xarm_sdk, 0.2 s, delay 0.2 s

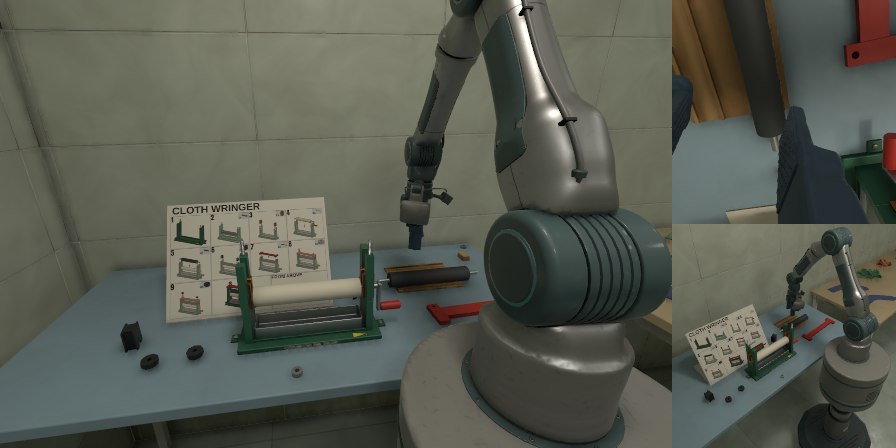R 506 77 146, -1 1 -100, -97 23 1, 64. Base. Camera -294 220 481, 94 8 -33, 8 -100 -2
arm.set_servo_cartesian([506.1, 76.8, 146.3, 179.4, 0.7, -103.5])
arm.set_gripper_position(607)
base.move(0.0, 0.0, 0.0)

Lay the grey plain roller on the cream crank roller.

arm.set_servo_cartesian([520.1, 7.4, 112.6, 179.8, 0.3, -77.9])
